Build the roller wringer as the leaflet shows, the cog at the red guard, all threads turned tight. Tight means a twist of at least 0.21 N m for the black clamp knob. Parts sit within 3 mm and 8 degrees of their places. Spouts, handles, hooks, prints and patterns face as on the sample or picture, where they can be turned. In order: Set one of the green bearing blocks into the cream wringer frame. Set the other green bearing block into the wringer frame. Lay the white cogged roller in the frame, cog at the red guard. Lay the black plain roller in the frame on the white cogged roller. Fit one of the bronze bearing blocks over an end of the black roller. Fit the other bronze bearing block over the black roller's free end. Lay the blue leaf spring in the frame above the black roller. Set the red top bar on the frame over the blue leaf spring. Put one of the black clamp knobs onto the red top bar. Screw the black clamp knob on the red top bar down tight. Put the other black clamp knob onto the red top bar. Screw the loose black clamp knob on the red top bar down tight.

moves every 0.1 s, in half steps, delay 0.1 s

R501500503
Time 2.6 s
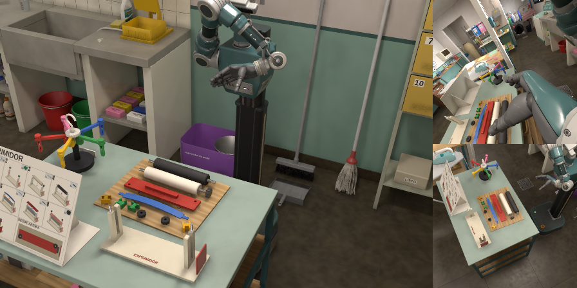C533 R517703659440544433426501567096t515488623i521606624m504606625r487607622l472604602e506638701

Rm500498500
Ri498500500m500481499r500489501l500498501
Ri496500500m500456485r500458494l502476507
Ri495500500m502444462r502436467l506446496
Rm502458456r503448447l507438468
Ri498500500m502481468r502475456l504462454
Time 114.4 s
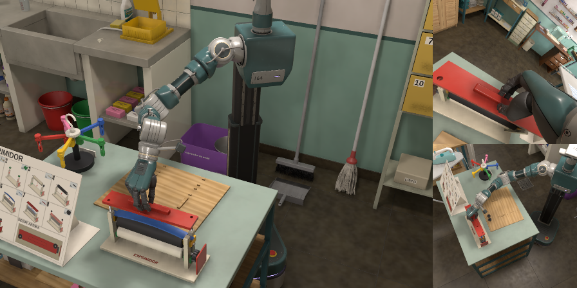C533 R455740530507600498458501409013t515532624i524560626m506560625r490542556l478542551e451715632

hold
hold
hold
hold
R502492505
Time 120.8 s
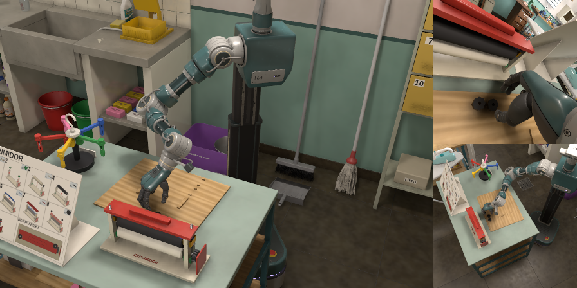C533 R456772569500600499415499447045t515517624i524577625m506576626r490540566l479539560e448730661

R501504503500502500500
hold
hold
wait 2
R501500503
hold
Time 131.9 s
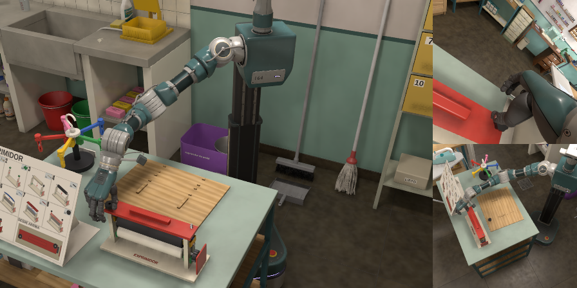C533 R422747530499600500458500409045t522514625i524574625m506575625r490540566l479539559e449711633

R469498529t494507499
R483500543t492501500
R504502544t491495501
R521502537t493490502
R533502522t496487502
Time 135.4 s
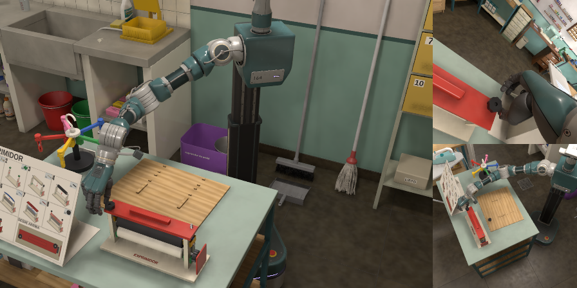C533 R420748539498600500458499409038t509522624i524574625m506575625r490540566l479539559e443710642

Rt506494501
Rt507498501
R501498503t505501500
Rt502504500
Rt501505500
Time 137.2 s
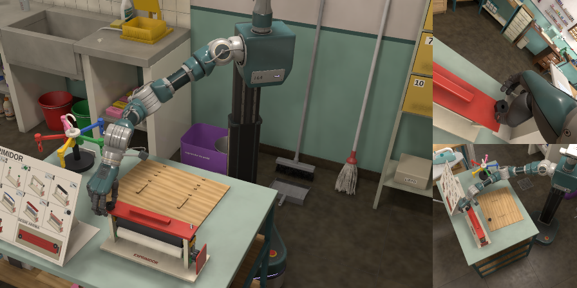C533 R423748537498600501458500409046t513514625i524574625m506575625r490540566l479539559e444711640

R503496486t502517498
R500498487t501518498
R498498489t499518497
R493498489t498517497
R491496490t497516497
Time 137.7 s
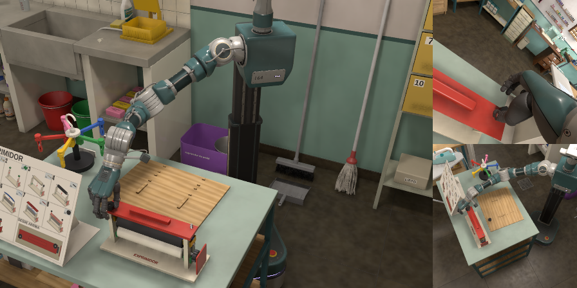C533 R425748533499600501458500409043t518517625i524574625m506575625r490540566l479539559e447711637

R491498495t495507498
R492496497t496500500
R494496498t499491502
R494496498t500488502
R494498500t501489502
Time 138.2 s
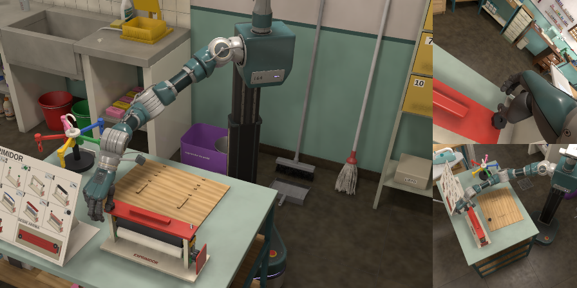C533 R422748531498600500458500409029t514530622i524574625m506575625r490540566l479539559e448710634

R492500504t500489501
R491500508t499490501
R488500511t498490501
R487500513t496489501
R488502515t494489501
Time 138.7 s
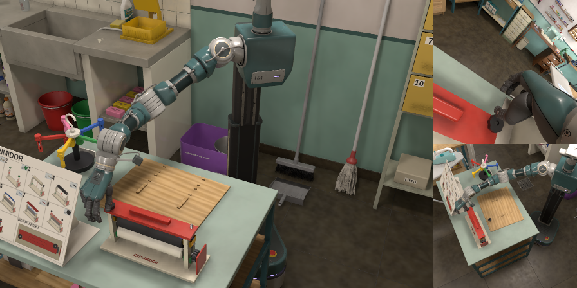C533 R420747530498600500458499409036t519523624i524574625m506575625r490540566l479539559e448710633

R502498505500500500500t492489501 B500500500
R504500501t489488501
Rt489488500
Rt490489500
hold
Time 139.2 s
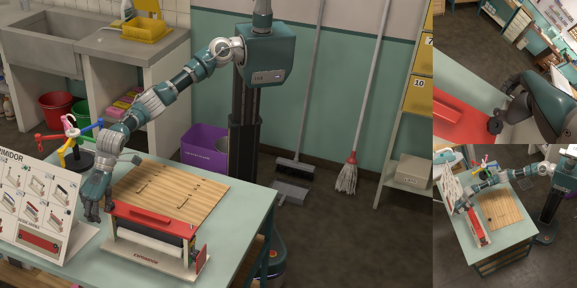C533 R419747529499600500458499409040t518520625i524574625m506575625r490540566l479539559e449710632

Rt490490499
Rt490490499
R494504513501500503500
R488504515t489490499
R486506516
R485508518t488489500
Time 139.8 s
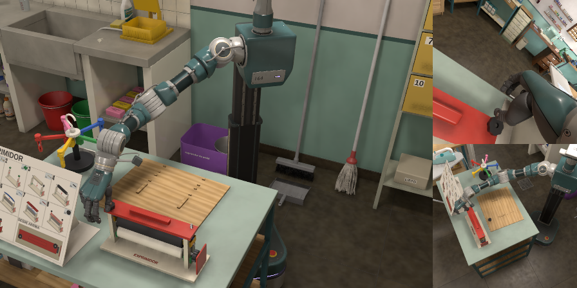C533 R419747529498600499458499409040t517520624i524574625m506575625r490540566l479539559e449710632

R488508521
R493506521
R499498516t499492500
R502496513t506504500
R504498512t509508500
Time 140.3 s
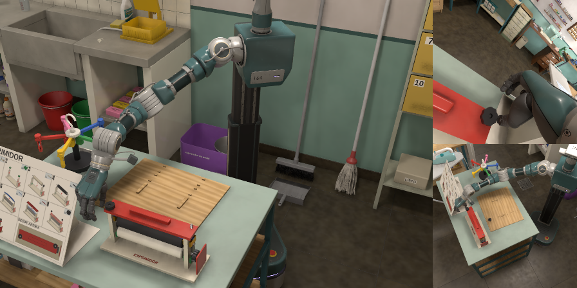C533 R415749533498600500458499409050t506510624i524574625m506575625r490540566l479539559e446710635

R504500514t508509500
R504498514t505506500
R506498515t505505500
R510498514
R511498512t504501500
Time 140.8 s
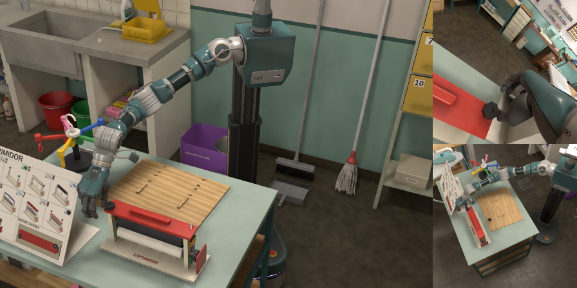C533 R416749536498600500458499409040t513520624i524574625m506575625r490540566l479539559e445710639

R513498511t504499501
R516498510t505496501
R518498510t506494501
R520500509t507491501
R501498503t508489502
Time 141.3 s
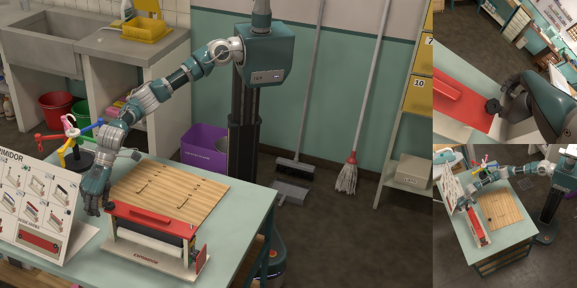C533 R417749537497600500458499409032t512527623i524574625m506575625r490540566l479539559e443710641

Rt509486502
Rt508488501
hold
Rt508492500
hold
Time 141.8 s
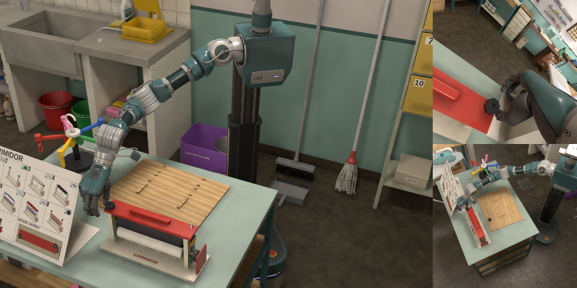C533 R417749537497600500458499409041t514518624i524574625m506575625r490540566l479539559e443710641

R503498510t507494501
R496498518t507495501
R503498522t506497501
R522500522t499503500
R535500514t495506499
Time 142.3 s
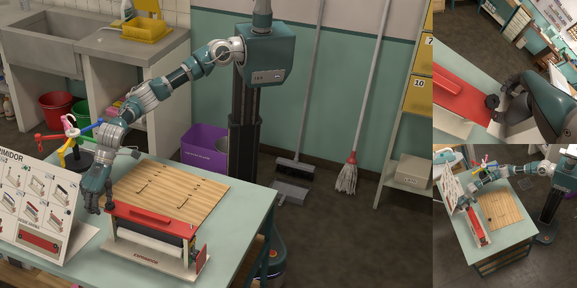C533 R418748540498600500458499409047t521513625i524574625m506575625r490540566l479539559e442709643

R536500506t494506499
R525500500
R513500500
hold
hold
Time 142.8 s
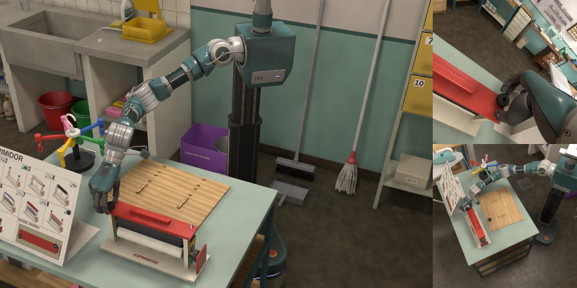C533 R424749541498600500458499409041t515519624i524574625m506575625r490540566l479539559e442711645

Rt500502500i500498500m500498500
Rt500504500i500496500m500495500
Rt500504500i500496500
Rt500504500i500496500m500495500
Rt500504500i500496500m500495500
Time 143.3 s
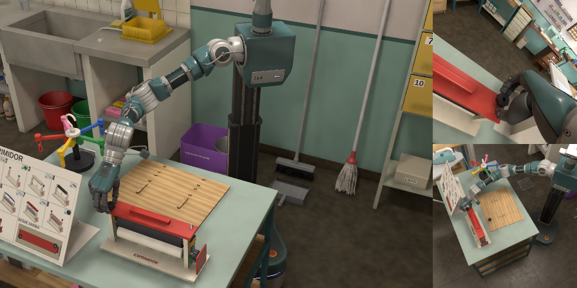C533 R423749541498600500458499409033t515522624i524570625m506570625r490540566l479539559e441711645

Rt500504500i500496500
Rt500504500i500496500m500495500
Rt500504500i500501500m500495500
Rt500505499i499497499m500498499
Rt501520494i498490497m500492496r500500498l500500498
Rt502527490i498485496m499488494r500500497
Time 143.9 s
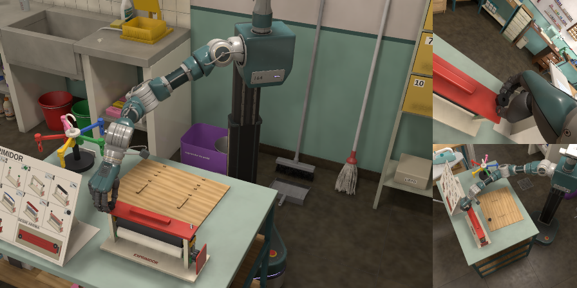C533 R423749541498600500458499409025t516527624i524567625m506566625r490540566l479539559e441711645

Rl501500497
Ri498485496m500487495r500500497
Rt502526490r500500497l501501498
Rl500500498
Rt503529489i498484495m499486495r500500497l500500498
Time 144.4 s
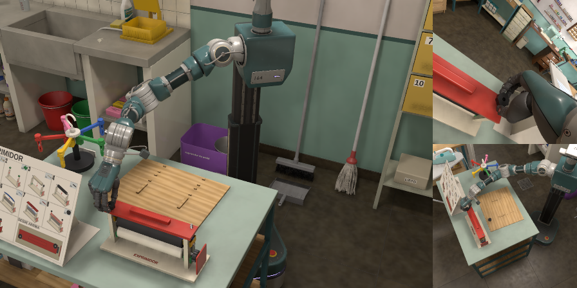C533 R423749541498600500458499409022t515529624i523566625m506564625r490540561l479540555e441711646

Rt503533486i498482493m499485493l500500498
Rt504536484i498480493m499483492r500500497l500501498
Rl500501498
R501496503500508500500r500501498l500501498
R501496503500522500500
R501496503500534500500
R501496503500538500500r499501499l500501499
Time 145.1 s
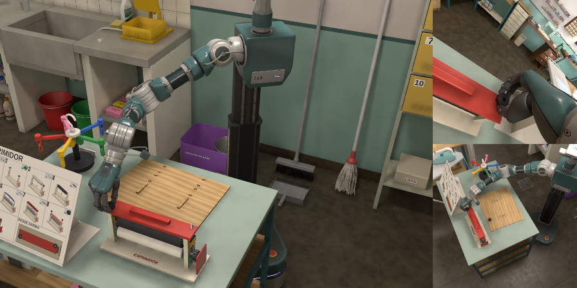C533 R424749541498600500451499413021t514529624i525565625m506563625r491541557l479541552e442711645

R501496503500536500500
R501496503500536500500t509536483r499501499
R501496504500538500500
R501496504500538500500t513536483r500502499
R501494504500538500500
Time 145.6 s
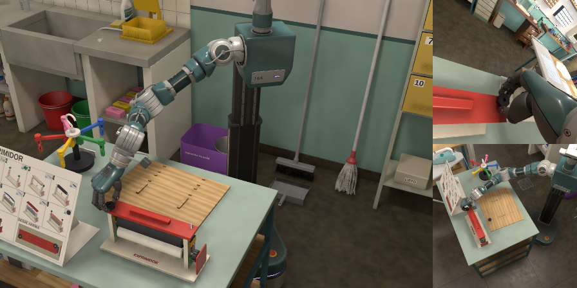C533 R424749541498600501424499435019t509530623i526563625m506564625r490542556l478542551e446714640

R501494504500538500500
R501496504502532501500
R501494504502522501500t515536483i495483493
R501494504500516500500
R501494504500514500500
